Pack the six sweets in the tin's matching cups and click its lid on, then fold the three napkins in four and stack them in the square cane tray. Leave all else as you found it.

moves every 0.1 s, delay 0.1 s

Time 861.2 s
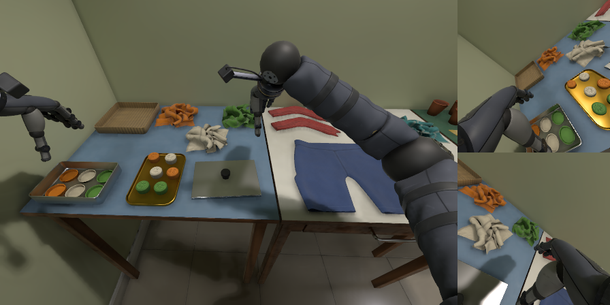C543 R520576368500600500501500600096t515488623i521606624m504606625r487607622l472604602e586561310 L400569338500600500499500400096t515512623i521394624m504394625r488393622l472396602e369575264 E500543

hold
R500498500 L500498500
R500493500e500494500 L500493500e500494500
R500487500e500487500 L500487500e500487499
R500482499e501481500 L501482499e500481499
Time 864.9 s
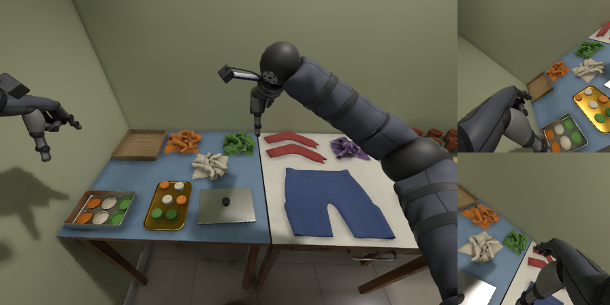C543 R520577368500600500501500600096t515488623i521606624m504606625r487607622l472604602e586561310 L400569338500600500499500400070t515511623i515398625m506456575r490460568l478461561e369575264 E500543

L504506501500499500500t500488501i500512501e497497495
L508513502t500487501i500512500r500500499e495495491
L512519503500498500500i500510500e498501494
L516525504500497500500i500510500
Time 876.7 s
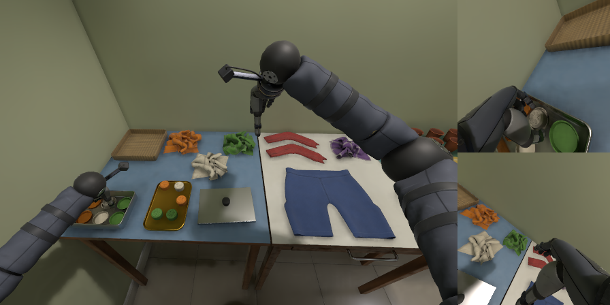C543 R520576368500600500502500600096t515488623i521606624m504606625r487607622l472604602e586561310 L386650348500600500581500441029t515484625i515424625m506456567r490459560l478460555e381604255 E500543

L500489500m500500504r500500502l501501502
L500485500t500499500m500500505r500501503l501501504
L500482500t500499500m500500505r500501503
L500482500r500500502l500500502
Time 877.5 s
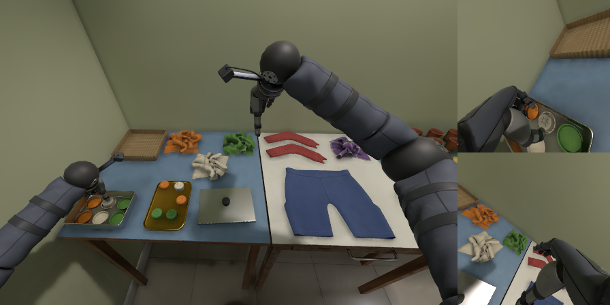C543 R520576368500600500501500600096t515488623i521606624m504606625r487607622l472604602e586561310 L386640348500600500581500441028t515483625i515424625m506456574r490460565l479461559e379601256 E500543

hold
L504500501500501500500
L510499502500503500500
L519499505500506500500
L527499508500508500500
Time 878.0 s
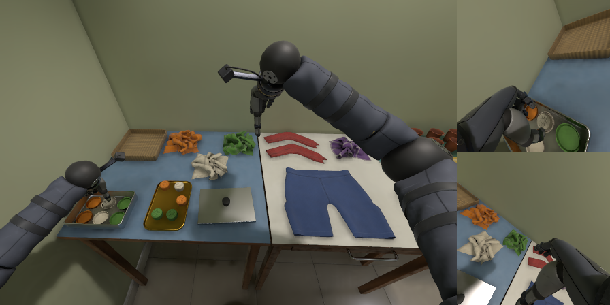C543 R520576368500600500502500600096t515488623i521606624m504606625r487607622l472604602e586561310 L389640348500600500579500439028t515483625i515424625m506456574r490460566l479461559e380602258 E500543

L533499510500510500500
L537499510500512500500
L538499511500512500500
L539499511500512500500
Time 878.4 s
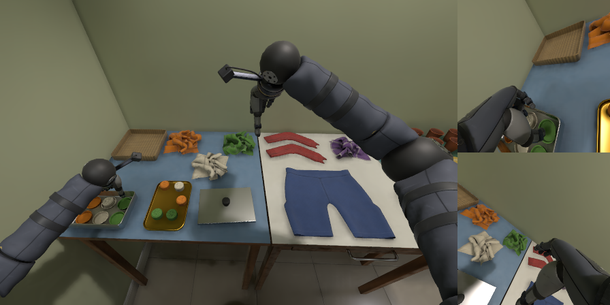C543 R520577368500600500502500600096t515488623i521606624m504606625r487607622l472604602e586561310 L404640353500600500568500427028t515483625i515424625m506456574r490460566l479461559e385605263 E500543

L539499511500512500500
L539499511500512499500e512504515
L538499511500512499500
L538499511500512500500
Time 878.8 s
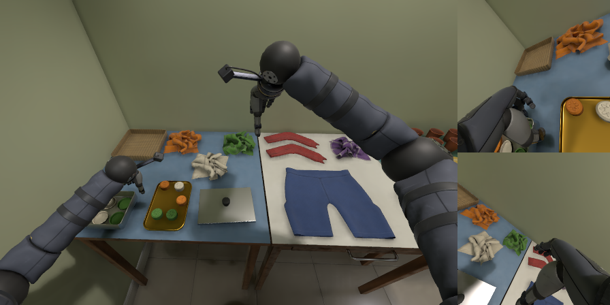C543 R520576368500600500502500600096t515488623i521606624m504606625r487607622l472604602e586561310 L421639358500600500553500415028t515483625i515424625m506456574r490460566l479461559e391607271 E500543

L539499511500512500500
L538499511500512500500
L538499511501512500500
L537500510501512499500
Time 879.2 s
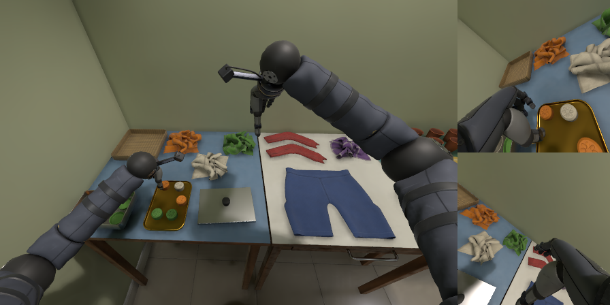C543 R520576368500600500502500600096t515488623i521606624m504606625r487607622l472604602e586561310 L438639362499600500536500407028t515483625i515424625m506456574r490460566l479461559e400609278 E500543

L529504508500509499500
L519507505500506500500
L509510502500503500500
L503510500
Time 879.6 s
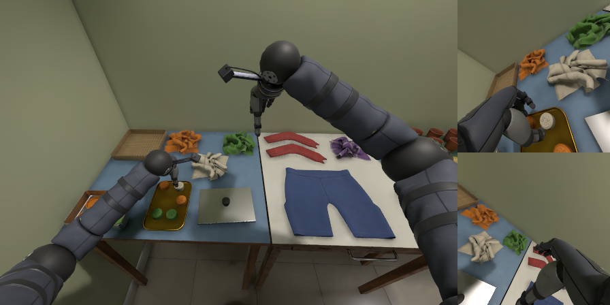C543 R520576368500600500502500600096t515488623i521606624m504606625r487607622l472604602e586561310 L449641365500600500525500403028t515483625i515424625m506456574r490460566l479461559e405611281 E500543

hold
L499502500
hold
hold
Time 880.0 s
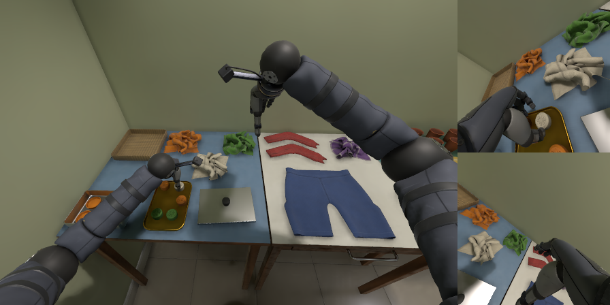C543 R520576368500600500501500600096t515488623i521606624m504606625r487607622l472604602e586561310 L450644366500600500525500403028t515483625i515424625m506456574r490460566l479461559e405611280 E500543

L500502500t500504500i500496500
L500506500
L500511499e499500498
L500513499
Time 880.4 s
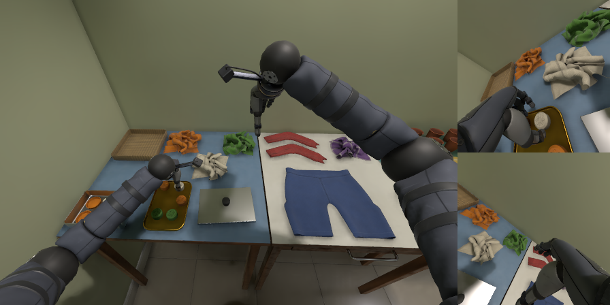C543 R520576368500600500501500600096t515488623i521606624m504606625r487607622l472604602e586561310 L450646366500600500525500403033t515486625i515420625m506456574r490460566l479461559e405611280 E500543

L500513500
L500511500
L500508500
L500505500
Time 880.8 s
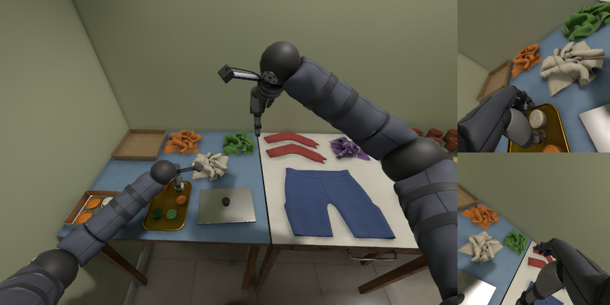C543 R520577368500600500502500600096t515488623i521606624m504606625r487607622l472604602e586561310 L450651366500600500525500403033t515487625i515420625m506456574r490460566l479461559e405613278 E500543

hold
hold
Lt500495500i500504500
Lt500494500i500505500
hold
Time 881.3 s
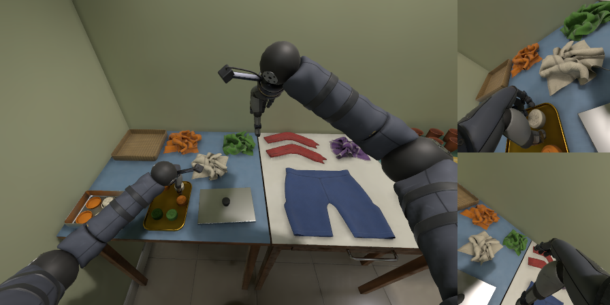C543 R520577368500600500502500600096t515488623i521606624m504606625r487607622l472604602e586561310 L450652366500600500525500403031t515485625i515421625m506456574r490460566l479461559e405613278 E500543

Lt500495500i500505500
Lt500496500i500505500
Lt500496500i500500501
Lt500496500i500499500
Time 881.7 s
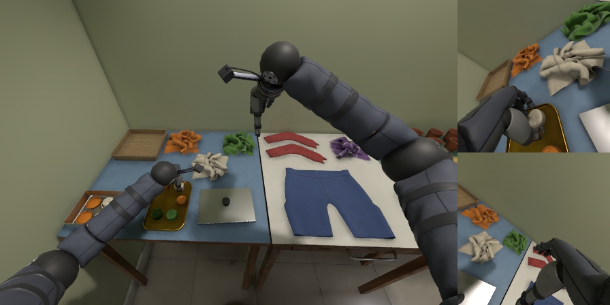C543 R520577368500600500502500600096t515488623i521606624m504606625r487607622l472604602e586561310 L450651366500600500525500403024t515479625i515423625m506456574r490460566l479461559e405613278 E500543

Lt499496500i500499500
Lt499495500
Lt500495500i500501500
Lt500495500
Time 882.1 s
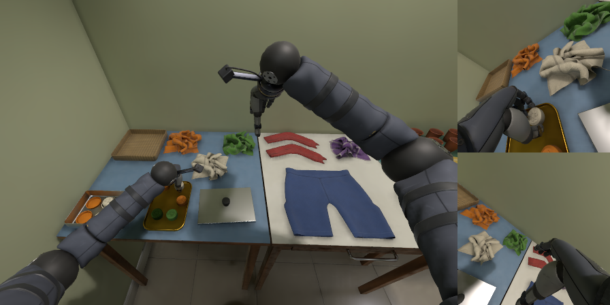C543 R520577368500600500502500600096t515488623i521606624m504606625r487607622l472604602e586561310 L450651366500600500525500403020t515474625i515422625m506456574r490460566l479461559e405613279 E500543

Lt500495500
Lt500495500
Lt500498499i500504500
Lt501496498i501507499m500500497r500500497l500499498
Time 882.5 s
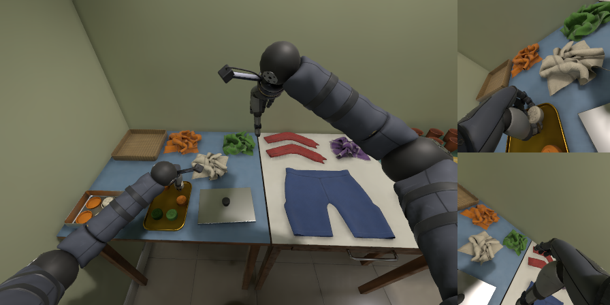C543 R520577368500600500502500600096t515488623i521606624m504606625r487607622l472604602e586561310 L450651366500600500525500403016t515470625i515422625m506456574r490460566l479461559e405613279 E500543

Ll501500497
Lt501495498i501508499m500500497
Lt500495499m500500497r500500497l500500498
Lm500500497l500500498
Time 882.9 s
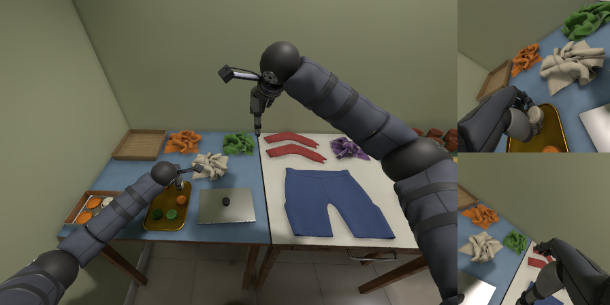C543 R520577368500600500501500600096t515488623i521606624m504606625r487607622l472604602e586561310 L450651366500600500525500403016t515470624i515422625m506456571r491460563l479461557e405613278 E500543

Lm500500497r500500497
Lm500500497r500499498l500499498
hold
L500497499
L500492499r499499499
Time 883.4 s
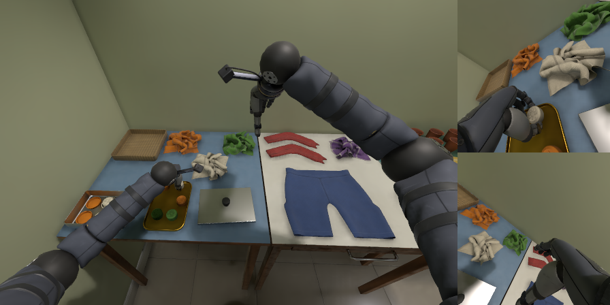C543 R520577368500600500502500600096t515488623i521606624m504606625r487607622l472604602e586561310 L450651366500600500525500403016t515470624i515422625m506456567r491459560l479460554e405613278 E500543

L500483500
L499475500
L495470497
L490470495
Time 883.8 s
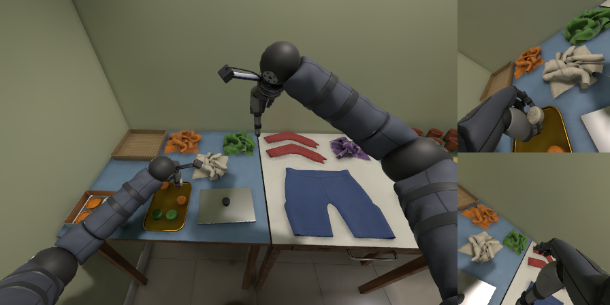C543 R520577368500600500502500600096t515488623i521606624m504606625r487607622l472604602e586561310 L449643365500600500525500403016t515471624i515423625m506456566r490458559l478460554e403610280 E500543

L485480492500495500500
L481492490500491500500
L475498487500489500500
L470499484499489500500e482497485
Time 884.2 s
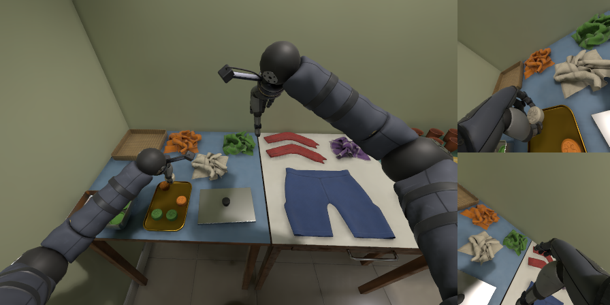C543 R520577368500600500501500600096t515488623i521606624m504606625r487607622l472604602e586561310 L442636362500600500533500406016t515471624i515423625m506456566r490458559l478460554e399609277 E500543

L468500483499489500500e481495484
L468500484500489500500e482496483
L468500483500489500500
L469500483500489500500
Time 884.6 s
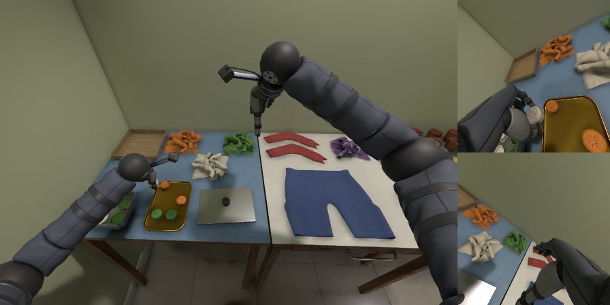C543 R520576368500600500501500600096t515488623i521606624m504606625r487607622l472604602e586561310 L427636354500600500549500413016t515471624i515423625m506456566r490458559l478460554e390607269 E500543

L469500484500489501500
L468500484500489501500
L468499483500489500500
L468500483499488500500
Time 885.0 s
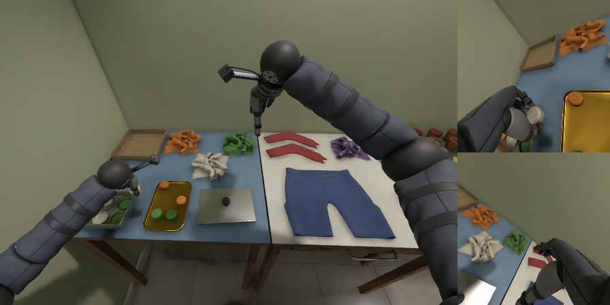C543 R520576368500600500501500600096t515488623i521606624m504606625r487607622l472604602e586561310 L413636347500600501563500422016t515471624i515423625m506456566r490458559l478460554e383605260 E500543

L468500483499488500500
L469500484500489500500e485489482
L469500484500489500500
L468499484500489500500
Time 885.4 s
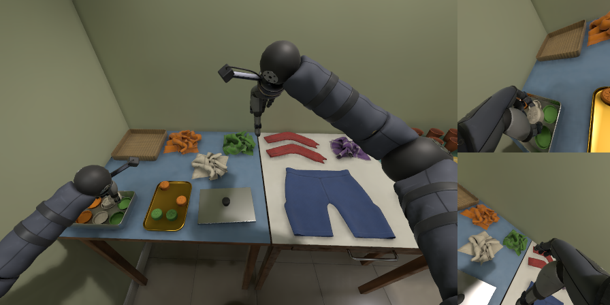C543 R520576368500600500501500600096t515488623i521606624m504606625r487607622l472604602e586561310 L399636340500600500576500435016t515471624i515423625m506456566r490458559l478460554e377600252 E500543

L471500484500489501500
L475501486500489501500
L482507491499493500500
L489512495
